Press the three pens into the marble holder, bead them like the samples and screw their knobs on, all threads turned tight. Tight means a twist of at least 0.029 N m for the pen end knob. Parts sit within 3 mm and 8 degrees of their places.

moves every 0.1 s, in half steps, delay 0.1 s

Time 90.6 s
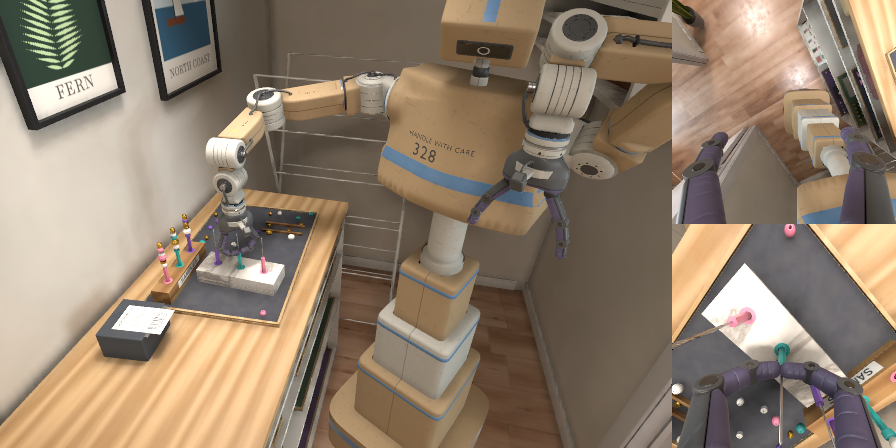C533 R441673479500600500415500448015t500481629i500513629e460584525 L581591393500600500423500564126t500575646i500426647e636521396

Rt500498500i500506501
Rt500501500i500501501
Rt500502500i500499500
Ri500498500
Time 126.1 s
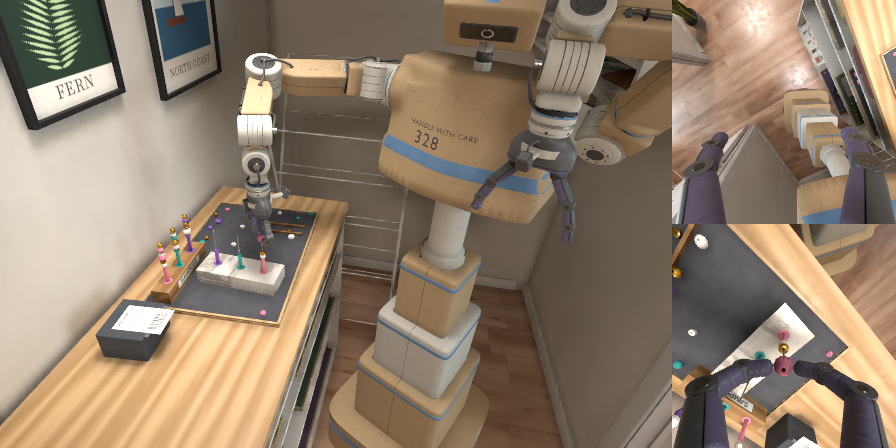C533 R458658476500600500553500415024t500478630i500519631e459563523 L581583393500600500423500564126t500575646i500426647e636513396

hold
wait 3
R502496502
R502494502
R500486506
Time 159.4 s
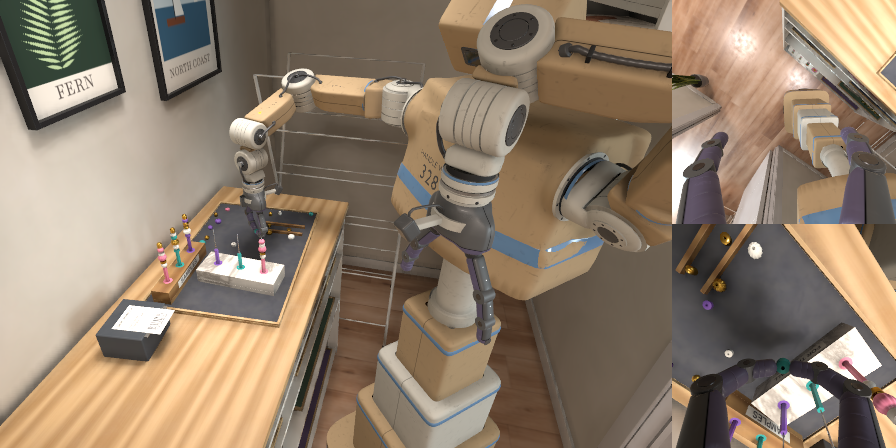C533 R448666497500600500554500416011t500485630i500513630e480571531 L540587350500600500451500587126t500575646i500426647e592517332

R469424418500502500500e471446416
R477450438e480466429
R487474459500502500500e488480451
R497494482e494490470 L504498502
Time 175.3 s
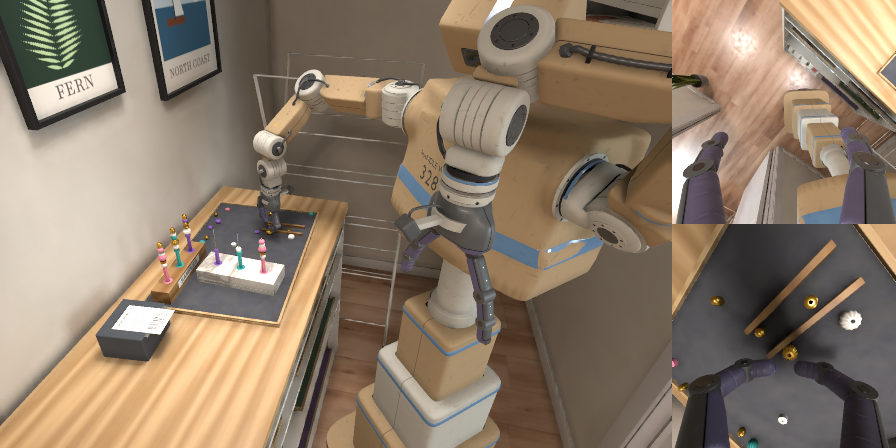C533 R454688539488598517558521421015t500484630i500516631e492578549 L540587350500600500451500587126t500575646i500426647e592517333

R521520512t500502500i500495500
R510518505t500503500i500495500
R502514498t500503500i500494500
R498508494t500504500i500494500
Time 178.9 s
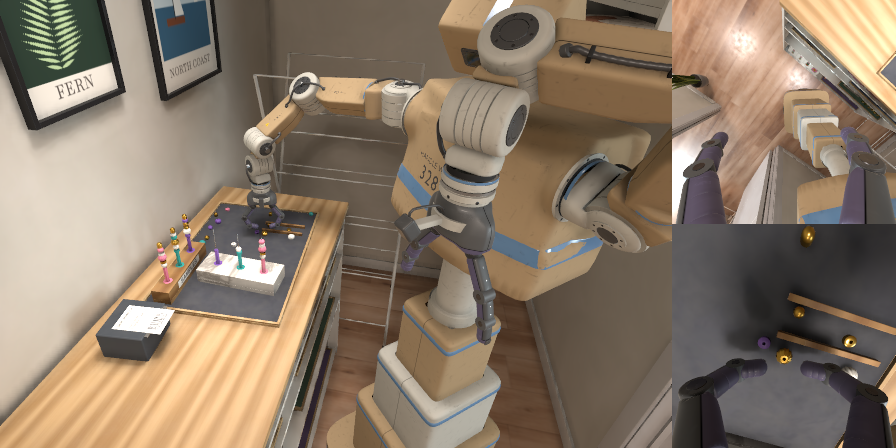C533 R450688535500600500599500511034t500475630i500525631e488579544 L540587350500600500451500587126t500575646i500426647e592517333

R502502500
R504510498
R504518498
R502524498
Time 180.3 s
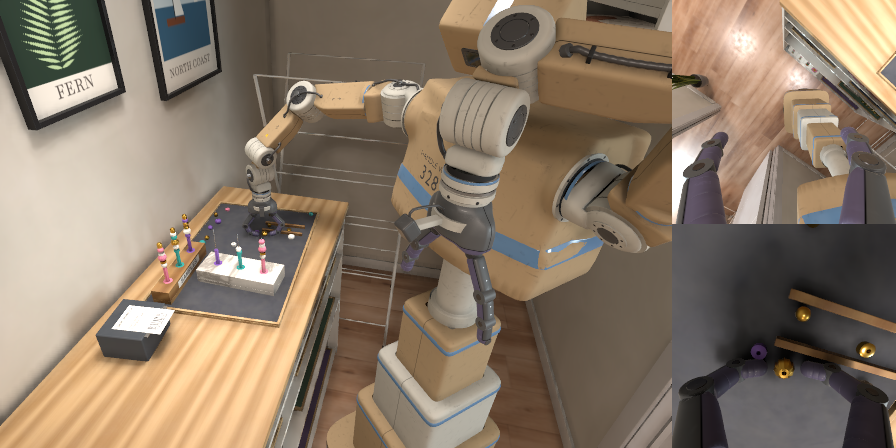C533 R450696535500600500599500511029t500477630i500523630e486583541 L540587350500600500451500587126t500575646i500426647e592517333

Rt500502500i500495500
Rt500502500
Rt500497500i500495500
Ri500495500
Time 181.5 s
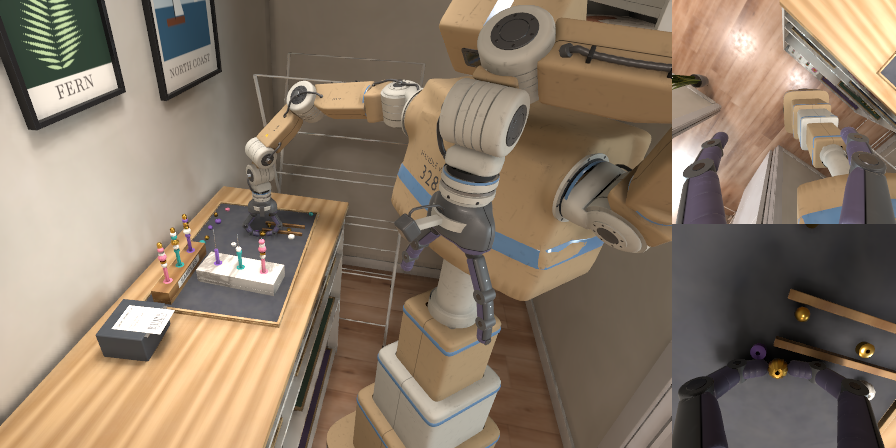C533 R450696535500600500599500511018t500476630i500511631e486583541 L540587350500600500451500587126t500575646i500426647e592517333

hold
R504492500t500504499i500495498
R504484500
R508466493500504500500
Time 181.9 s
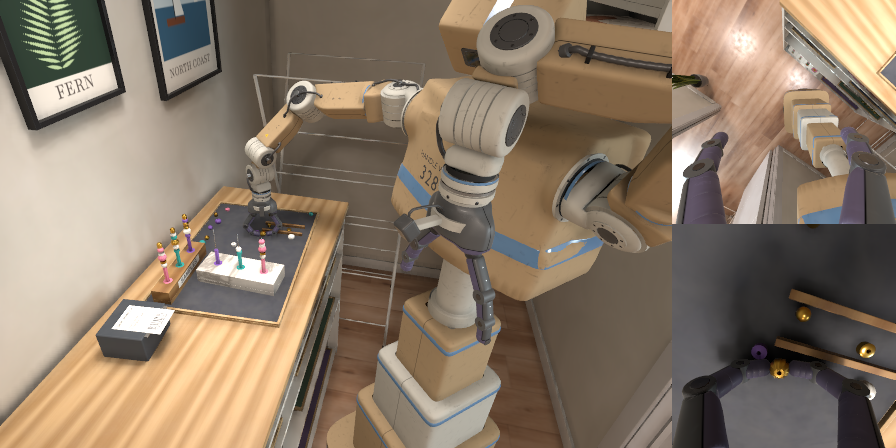C533 R449695535500600500599500511016t500479630i500512631e487582542 L540587350500600500451500587126t500575646i500426647e592517333

R515444483500512500500
R528424468500526500500
R540412453500538500500
R543408440500546498500
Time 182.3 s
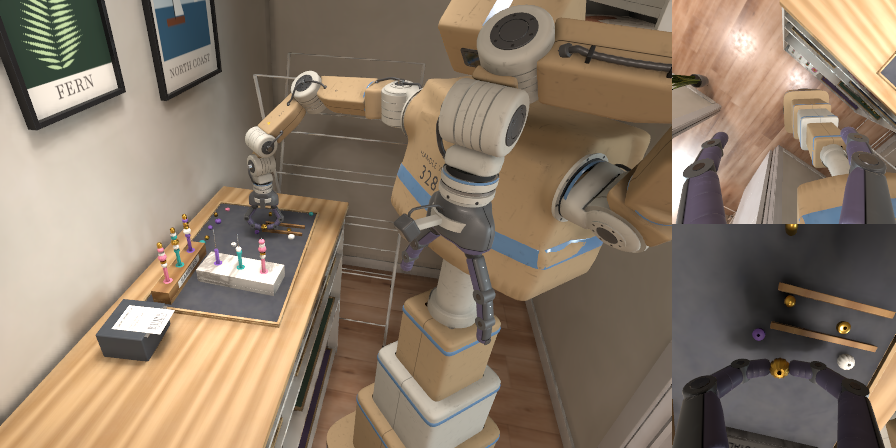C533 R453682530500600500600500497016t500479630i500512631e492575550 L540587350500600500451500587126t500575646i500426647e592517333

R539408433500550498500
R518420424500550498500
R491434414500550498500
R469446406500552498500
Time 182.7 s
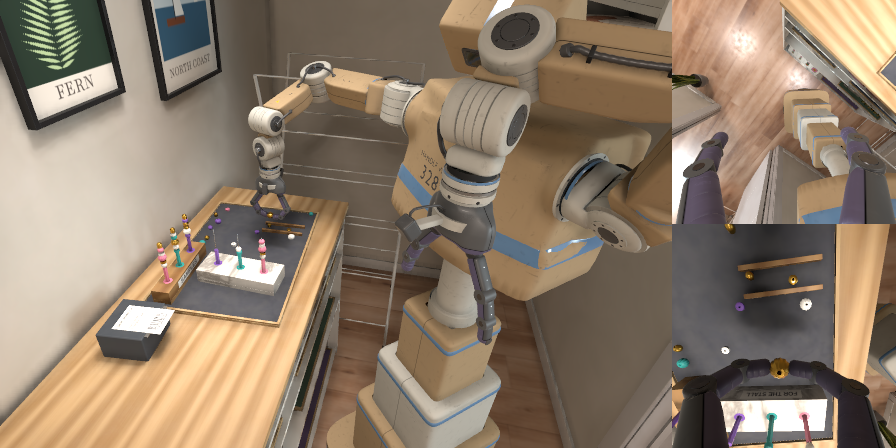C533 R458664515499600500592501461016t500479630i500512631e490571548 L540587350500600500451500587126t500575646i500426647e592517333

R456454399500552498500e439472413
R450456396500552498500e440462398
R450456400500550500500e452464397
R457464411500544500500e464468404
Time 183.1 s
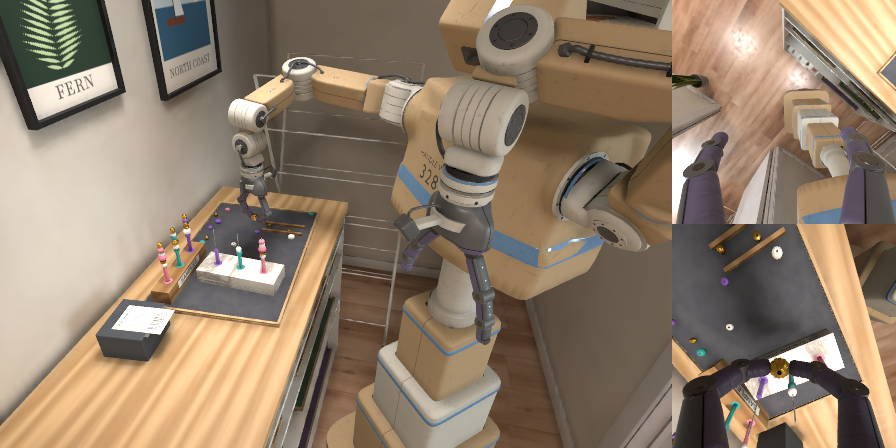C533 R448655493500600500570500428016t500479630i500512631e478564528 L540587349500600500451500587126t500575646i500426647e592517333

R469480434500532500500e476482422
R481494457500520502500
R492506481500510502500
R500506496
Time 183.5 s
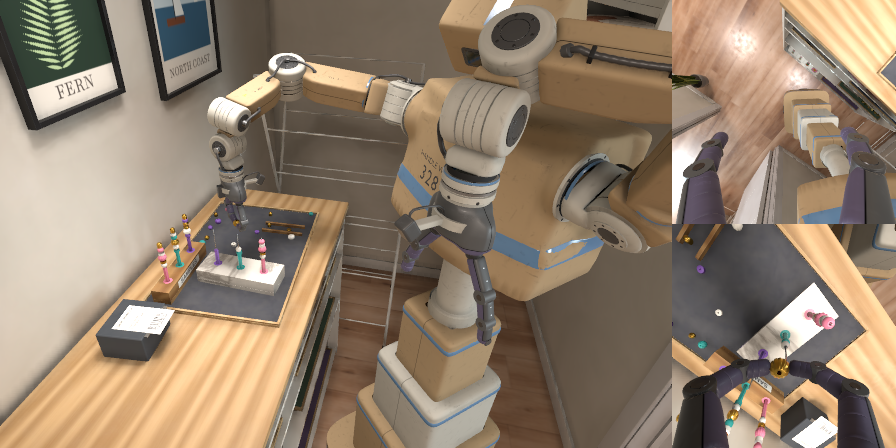C533 R441652480500600501553500415016t500479630i500512631e475562516 L540587349500600500451500587126t500575646i500426647e592517333

R502502502498500500500
hold
hold
hold
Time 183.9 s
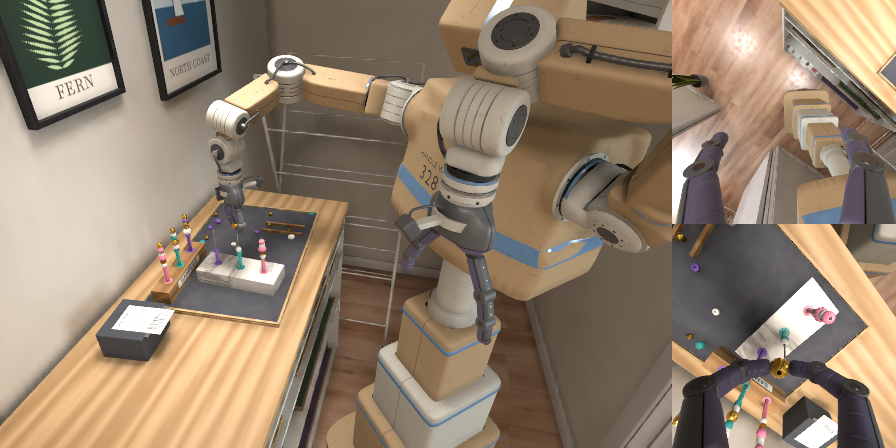C533 R441653480500600500552500415016t500479630i500512631e475562517 L540587350500600500451500587126t500575646i500426647e592517333

R506502496
R507508491
R508510493
R506510498
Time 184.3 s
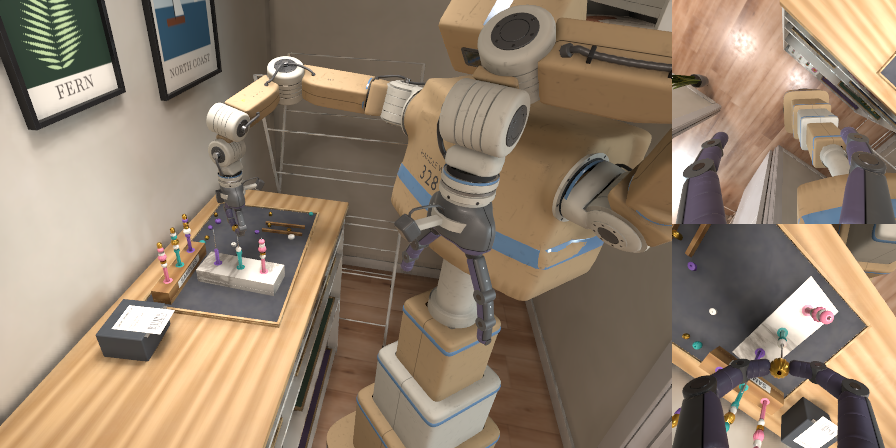C533 R442655479500600500552500415016t500479630i500512631e475563516 L540587349500600500451500587126t500575646i500426647e592517333

R504510500
R502508502
R502506502
R504506500
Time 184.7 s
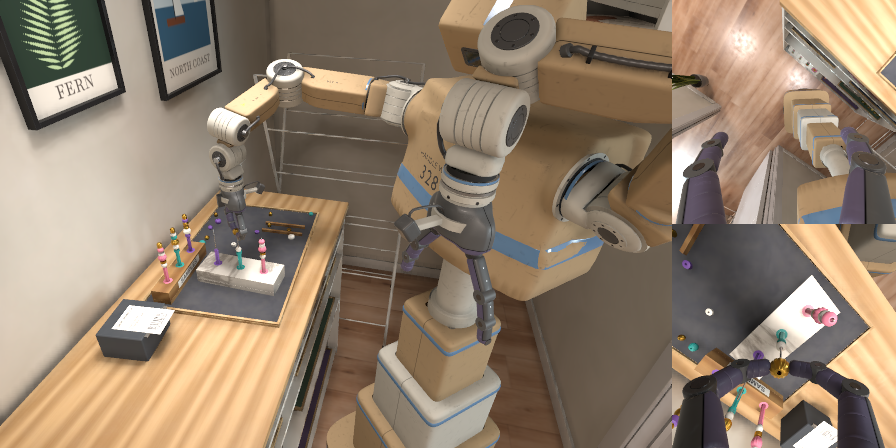C533 R442657479500600500552500415016t500479630i500512631e475565516 L540587349500600500451500587126t500575646i500426647e592517333

hold
hold
hold
Rt500502499i500497499
Rt500501500i500499500
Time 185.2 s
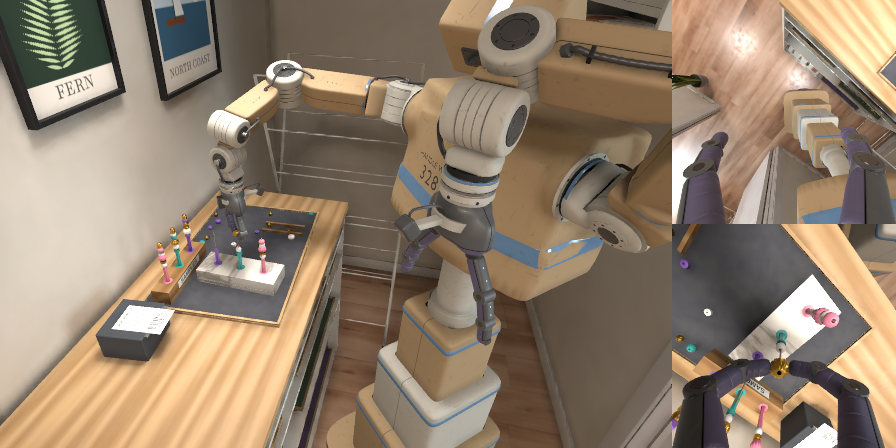C533 R442658479500600500552500415016t500479630i500512631e474565516 L540587349500600500451500587126t500575646i500426647e592517333

Rt500498500i500502500
Rt500495500i500504500
Rt500492501i500512499
Rt500495500
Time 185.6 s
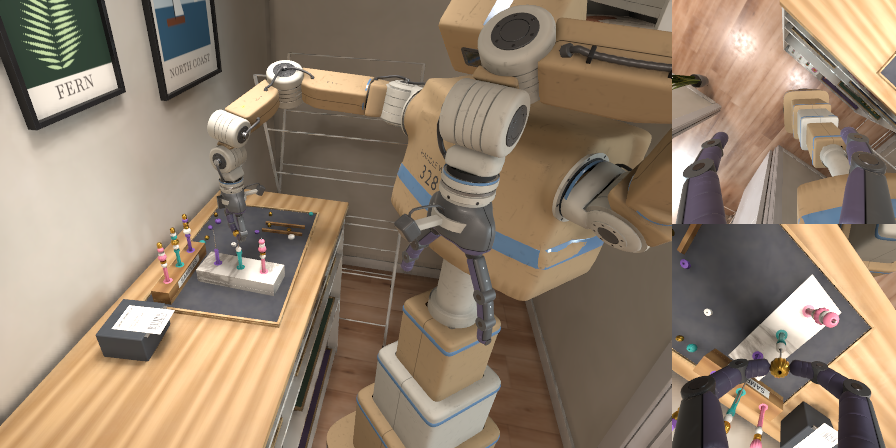C533 R442658479500600500552500415023t500475630i500515632e474565516 L540587349500600500451500587126t500575646i500426647e592517333

Rt500502499i500507499
hold
hold
hold
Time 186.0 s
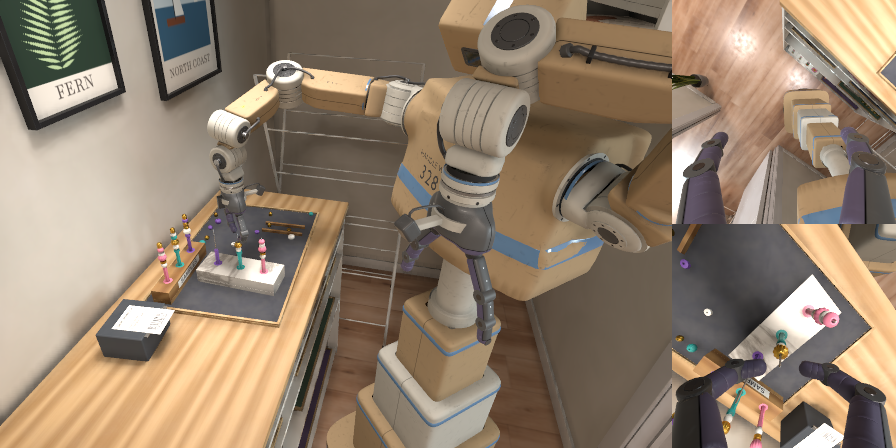C533 R442658479500600500552500415032t500475630i500523631e474565516 L540587349500600500451500587126t500575646i500426647e592517333

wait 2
R504492504
R506484506500498500500
R514486521500490500500
R526496546498478498500
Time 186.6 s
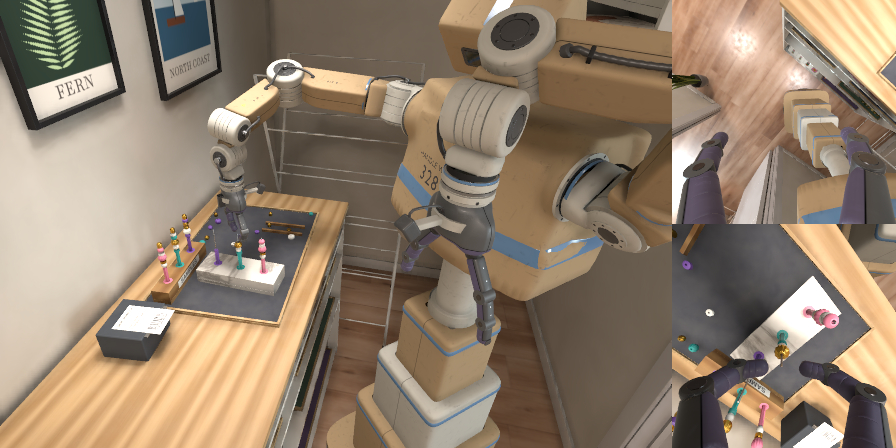C533 R442656480500600500554500416031t500476630i500523631e475564518 L540587349500600500451500587126t500575646i500426647e592517333

R538512573496468496500
R550530594496460494500
R554542604496454494500
R556548606496450494500
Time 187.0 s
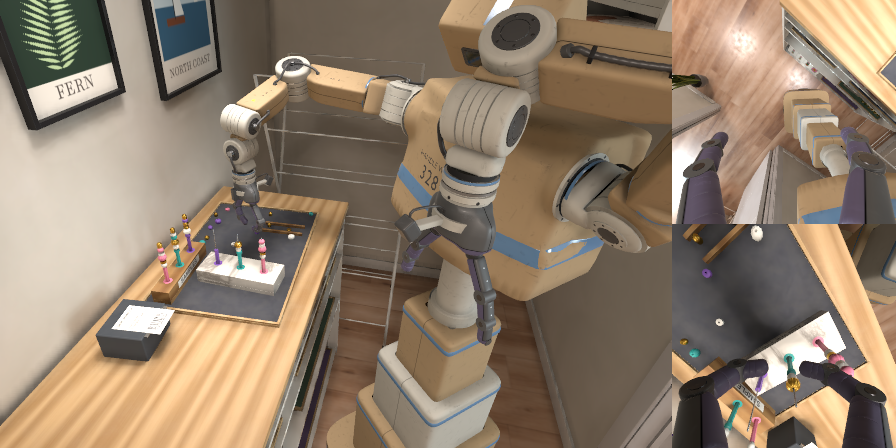C533 R449660494503600498571496429031t500476630i500523631e480565532 L540587349500600500451500587126t500575646i500426647e593517332

R554546604496452494500
R554546606498452494500
R554544606498450494500
R556544606497450492500e543526543
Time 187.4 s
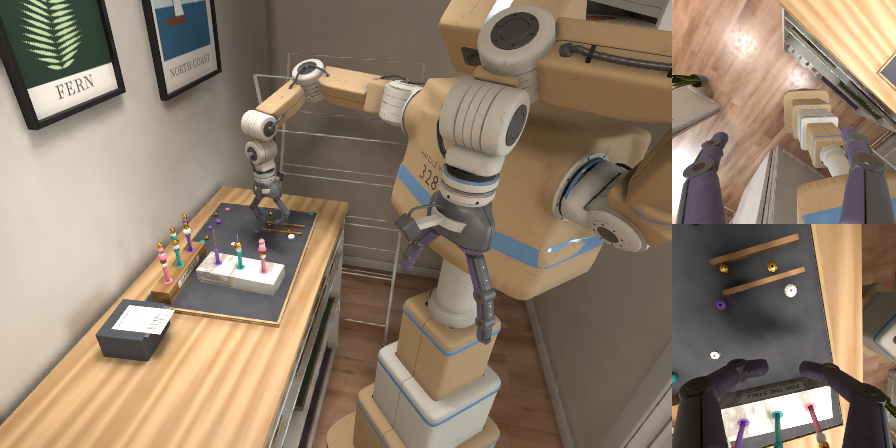C533 R462672521509600497593490464031t500476630i500523631e493572551 L540587350500600500451500587126t500575646i500426647e592517332

R554538604499452492500
R555530608500452494500
R557524610500450494500
R559518612502450494500
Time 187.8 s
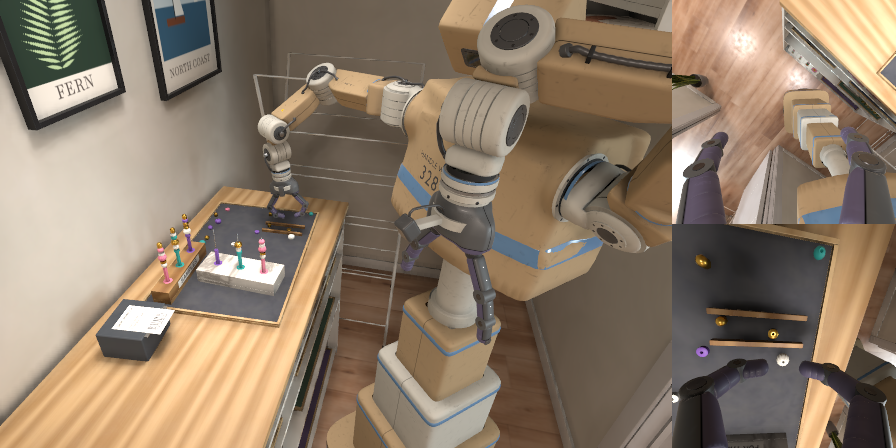C533 R474681545516599499599484500031t500476630i500523631e502575559 L540587350500600500451500587126t500575646i500426647e592517333

R556514604504454494500
R547518587502460496500
R535518565502470496500
R521514536502484498500
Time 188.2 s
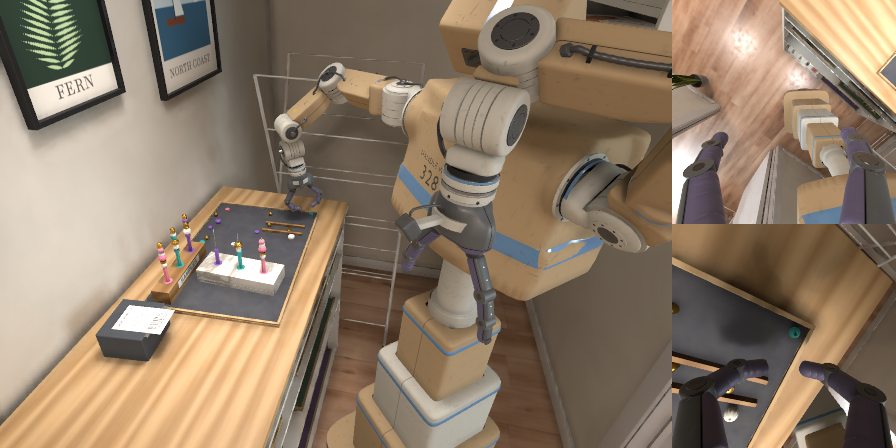C533 R485685566519598506593480531031t500476630i500523631e508576563 L540587350500600500451500587126t500575646i500426647e592517333

R509510513502492500500
R504502504
hold
hold
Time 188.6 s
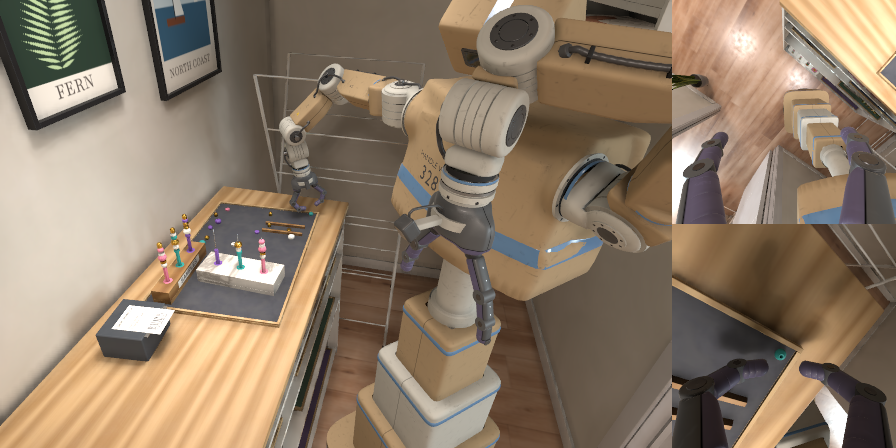C533 R487687570520598508591479536031t500476630i500523631e507576563 L540587349500600500451500587126t500575646i500426647e592517333

hold
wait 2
R502498496
hold
hold
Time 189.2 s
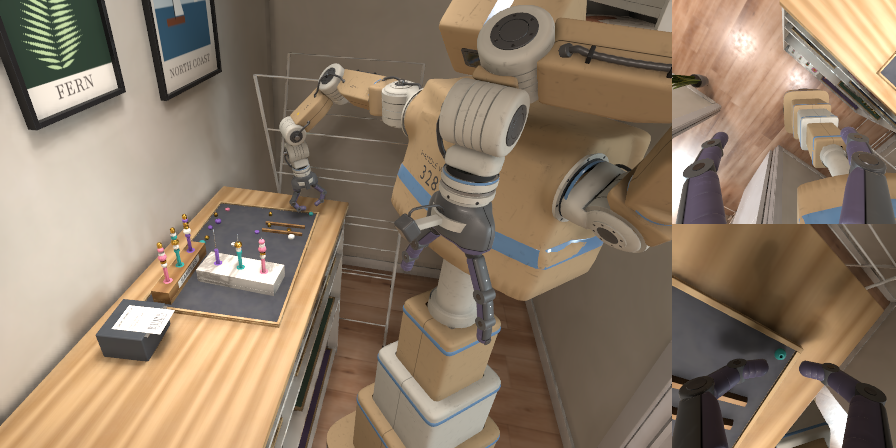C533 R486688569520598508591479536031t500476630i500523631e507576562 L540587350500600500451500587126t500575646i500426647e592517333

hold
R502502500t500505500i500495500
R502508500
R504514500t500501500i500499500
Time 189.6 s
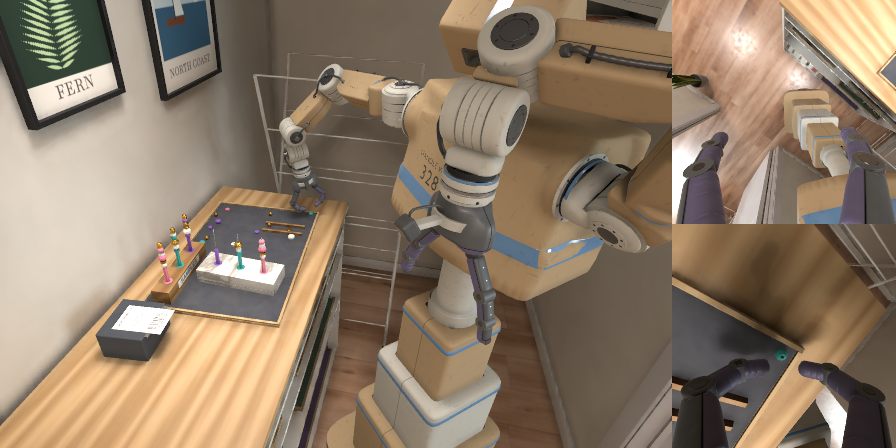C533 R487689569520598508591479536024t500480630i500520631e506576562 L540587350500600500451500587126t500575646i500426647e592517333

R504518500t500502499i500497498
R504518500t500501500i500499500
R502514498t500500499i500497499
R502510498t500500499i500496499
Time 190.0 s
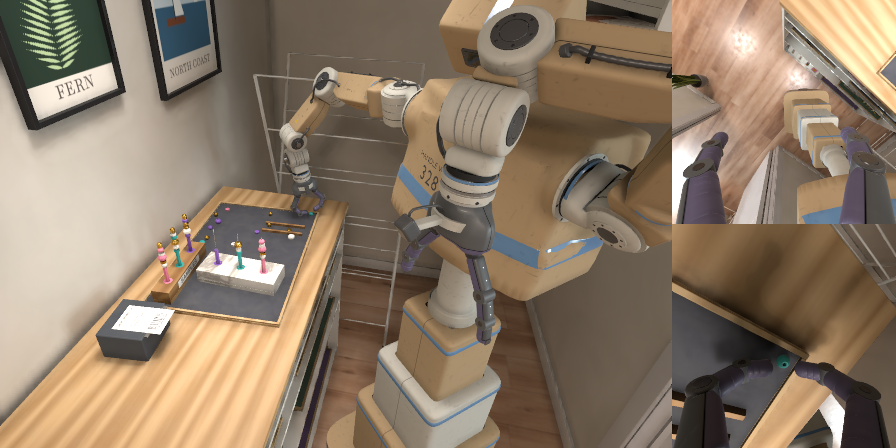C533 R487693569520598508591479536021t500481629i500518630e503578559 L540587350500600500451500587126t500575646i500426647e592517333

R502506500t500500501i500499500
Rt500502500i500498499
Rt500501501i500502501
hold
hold
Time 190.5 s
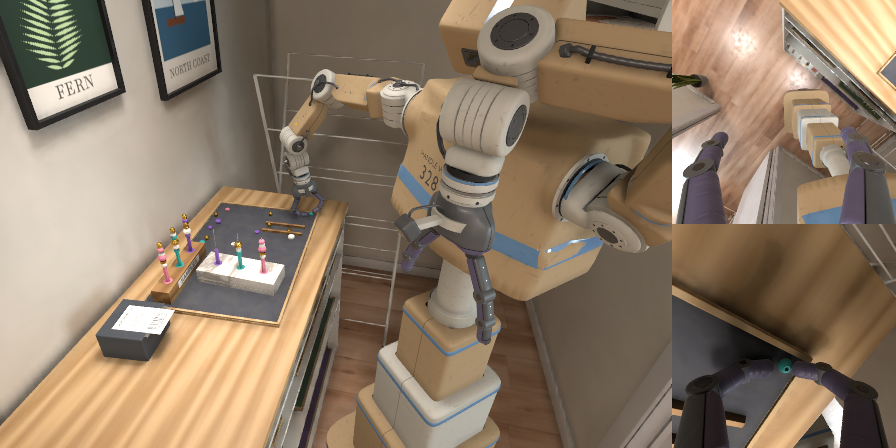C533 R487695570520598508591479536019t500481630i500517630e502578559 L540587350500600500451500587126t500575646i500426647e592517333

R504498498t500505500i500496501
hold
hold
Rt500503500i500495500
Rt500500501i500499500
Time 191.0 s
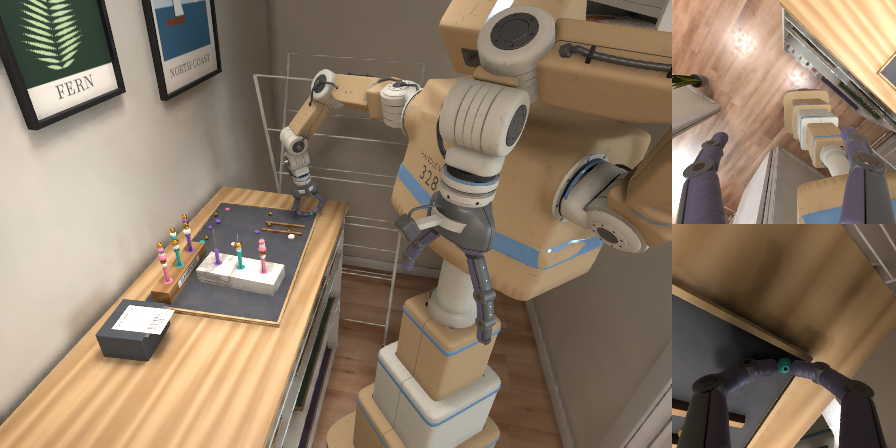C533 R487695569520598508591479536012t500486630i500514631e502579559 L540587350500600500451500587126t500575646i500426647e592517333

Rt500500499i500497498
Ri500496497
Rt500502499i500495498
R502498498t500503499i500496499
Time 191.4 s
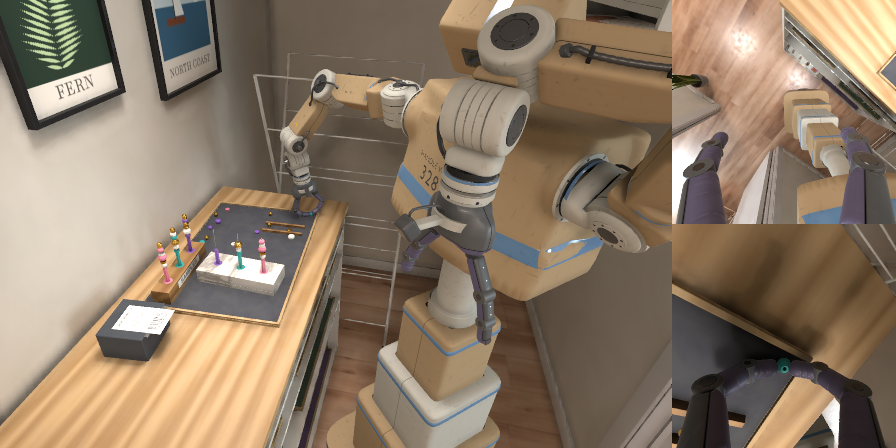C533 R487695569520598508591479536010t500485630i500512630e502579559 L540587350500600500451500587126t500575646i500426647e592517333

R498496498
R494496496
R487496491
R483496487
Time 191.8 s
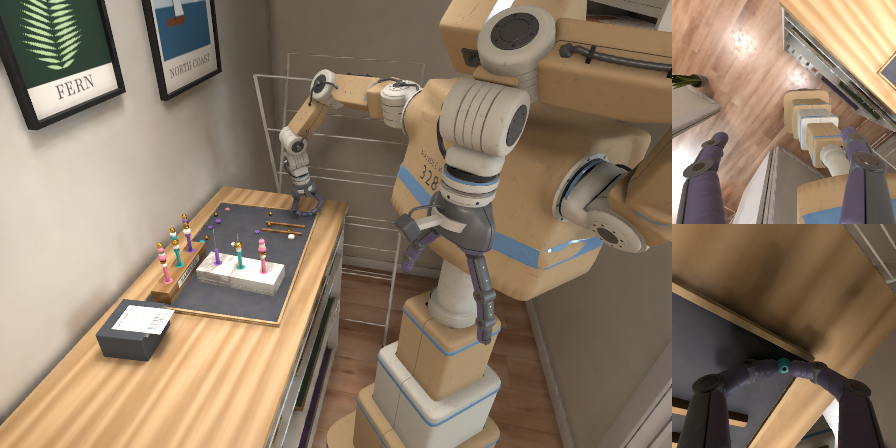C533 R486695569520598508591479536009t500486629i500512630e502579558 L540587350500600500451500587126t500575646i500426647e592517333

R479496488e489512489
R477498486e489512487
R483498489e487512487
R487498491
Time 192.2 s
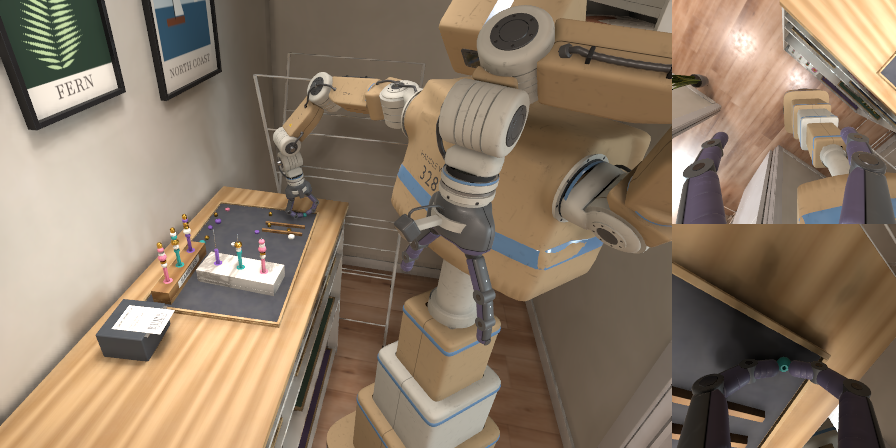C533 R480695566519598508591479536009t500487629i500512630e499581555 L540587350500600500451500587126t500575646i500426647e592517333

hold
R500498498
hold
hold
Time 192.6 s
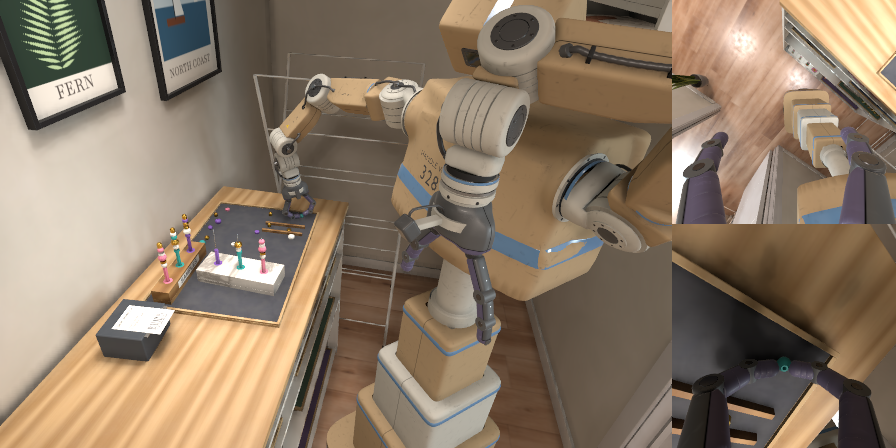C533 R479695565520598508591479536009t500487629i500512630e498581555 L540587350500600500451500587126t500575646i500426647e592517333

Ri500497499
Rt500501500i500499500
Rt500499500i500501500
Rt500496500i500503500
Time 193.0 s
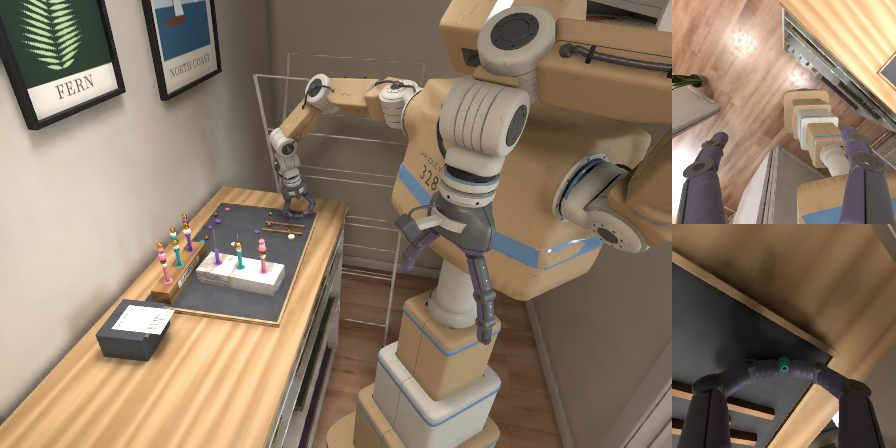C533 R479695565520598508591479536009t500487629i500513631e498581555 L540587350500600500451500587126t500575646i500426647e592517333

Rt500494501i500505500
Rt500492501i500510500
Ri500508500
Rt500496501i500504500
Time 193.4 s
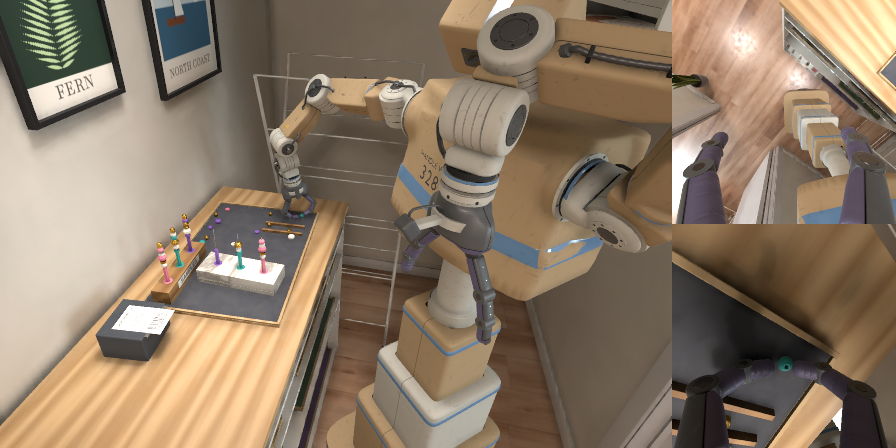C533 R479695565520598508591479536023t500481630i500520631e498581555 L540587350500600500451500587126t500575646i500426647e592517333

Rt500497501
Rt500497501
hold
R502496500498500502500t500497501
R502496500498500506500
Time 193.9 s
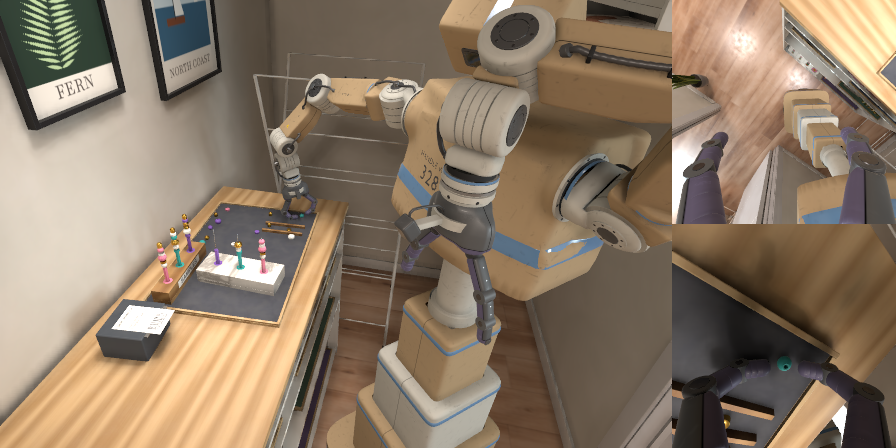C533 R479695565519598507591480536028t500477630i500522631e499581555 L540587350500600500451500587126t500575646i500426647e592517333

R502498500497500510500
R502498498493500517500
R504500500492500521500
R504500502492500521500t500501500
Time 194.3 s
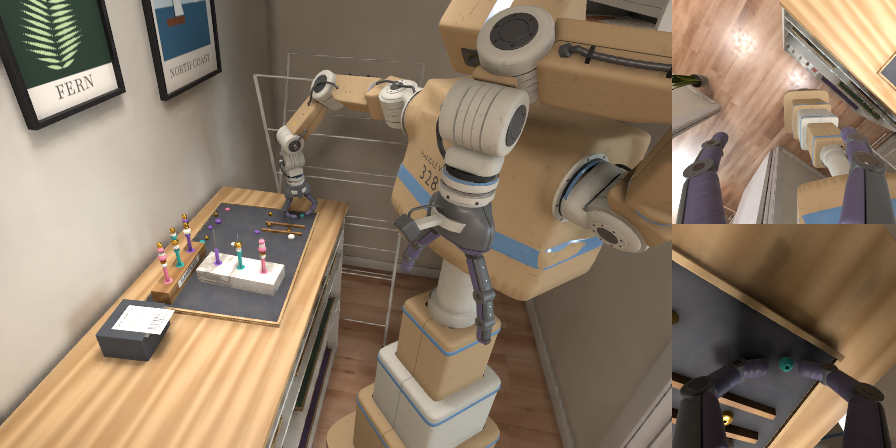C533 R478695565508600503593491537030t500476630i500522631e504578560 L540587350500600500451500587126t500575646i500426647e592517333

R504500502493500515500
R502500498497500508500t500502500
hold
hold
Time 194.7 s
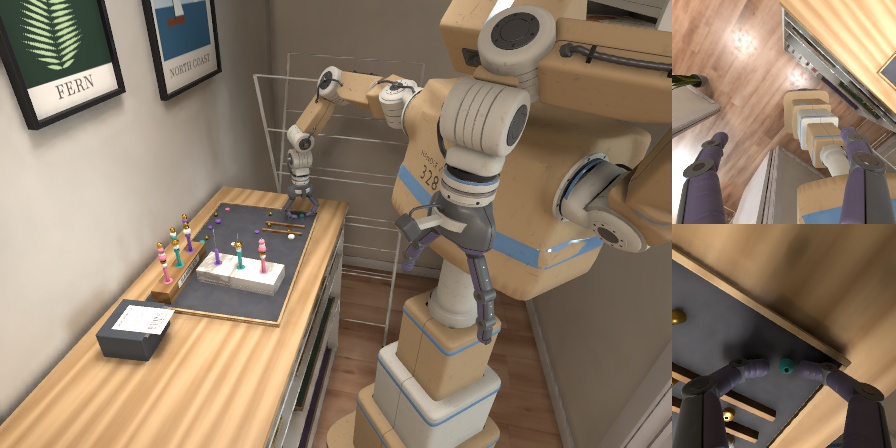C533 R478696565501600500593499537028t500478630i500522631e507577562 L540587350500600500451500587126t500575646i500426647e592517333

R504498500
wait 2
R504498502
R506498504
hold
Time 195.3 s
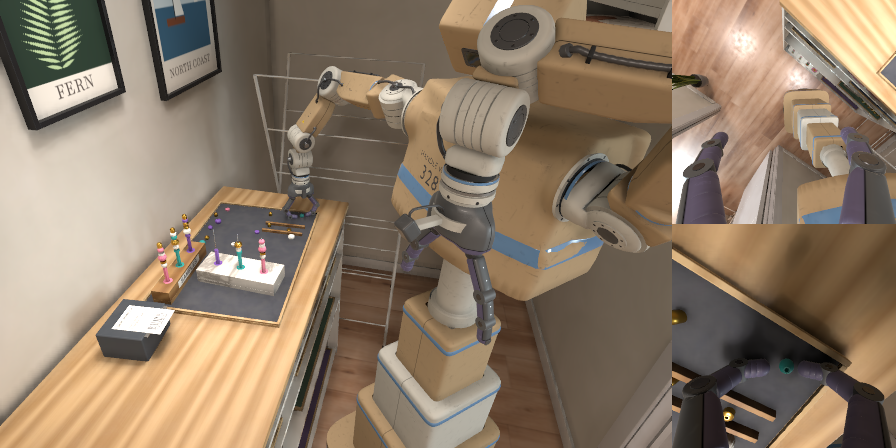C533 R478696565500600500593500537028t500477630i500522631e507577562 L540587350500600500451500587126t500575646i500426647e592517333

hold
hold
Rt500504500i500495500
hold
Rt500504500i500495500
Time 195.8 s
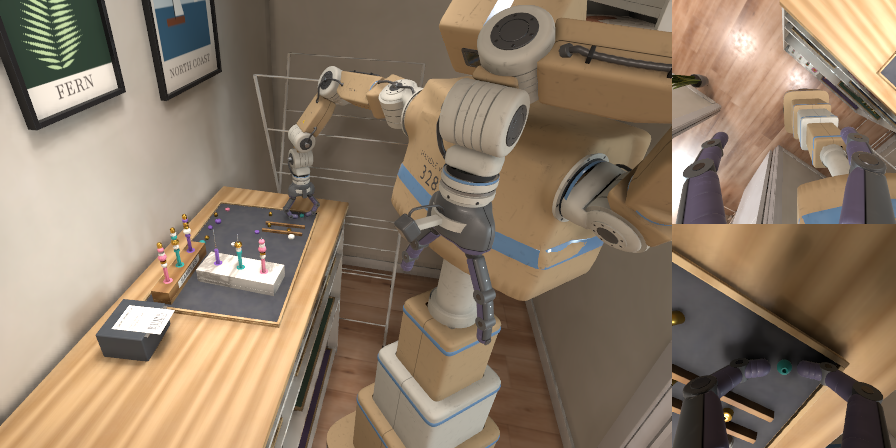C533 R479696566501600500593499537022t500480630i500519631e507577562 L540587350500600500451500587126t500575646i500426647e592517333

Rt500503500i500495500
Rt500503500i500495500
Rt500503500i500495500
Rt500504500i500495500
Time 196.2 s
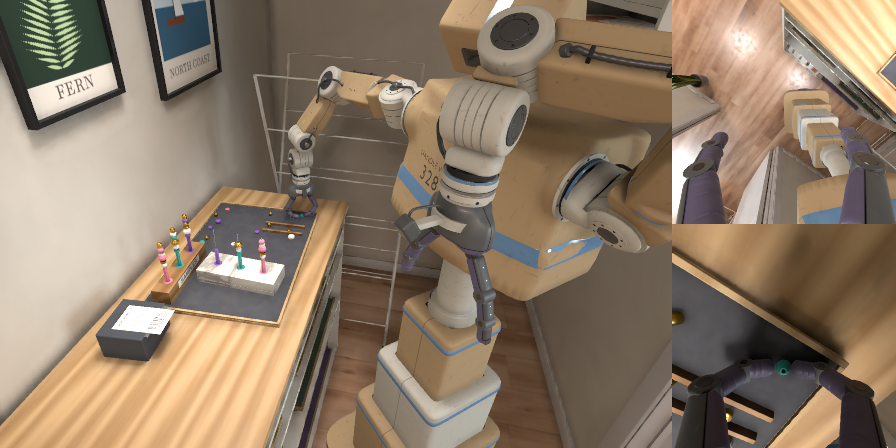C533 R479696566501600500593499537014t500483630i500513631e507577562 L540587350500600500451500587126t500575646i500426647e592517333

Rt500504500i500495500
Rt500500499i500499499
Rt500501498i500496497
R502492498
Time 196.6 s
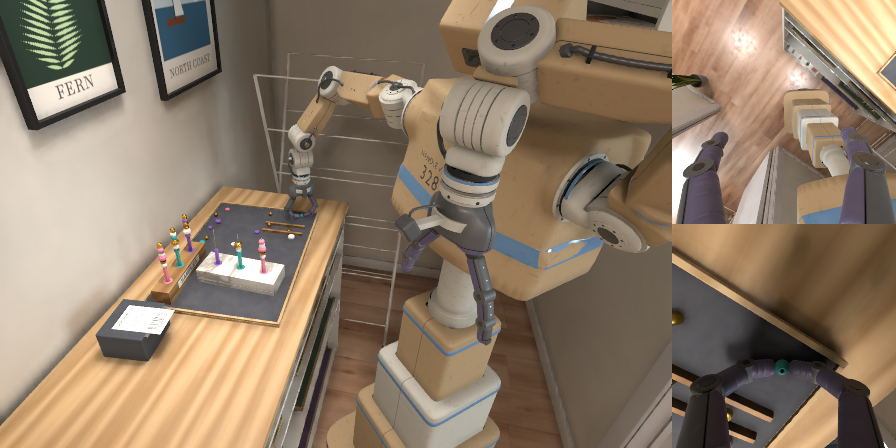C533 R479696566501600500593499537012t500484630i500512630e507577562 L540587350500600500451500587126t500575646i500426647e592517333

R502482498t500503499i500495498
R503470488500504502500i500496499
R503460468500512502500
R503454438500522500500
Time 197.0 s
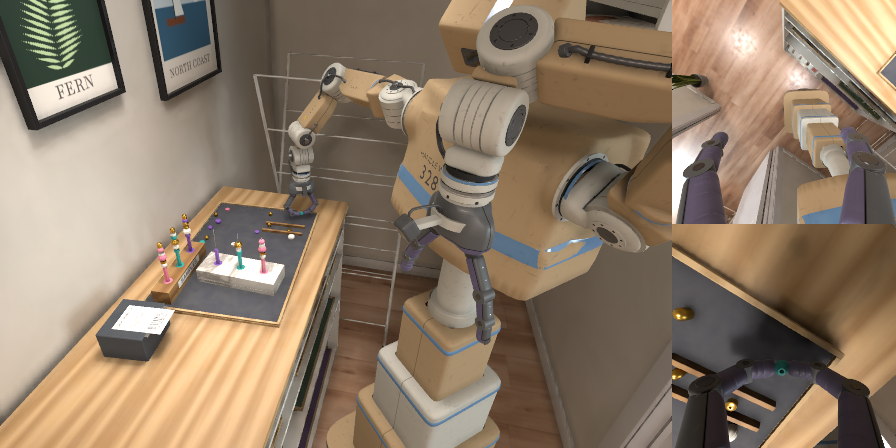C533 R479690563500600500594500533011t500484630i500511631e511574565 L540587350500600500451500587126t500575646i500426647e592517333

R503454407500530498500
R503456387500538500500
R505460381500540500500
R504460377498542500500
